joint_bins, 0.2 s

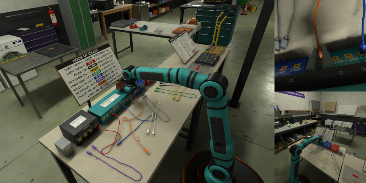R joints 18 11 90 0 79 0, 734 -217 47, -1 1 -100, 32 95 0, 12. Base. Camera 362 739 815, 27 -78 -57, -96 -29 -5

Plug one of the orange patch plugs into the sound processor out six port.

128 133 122 128 129 128 0 128 128 128
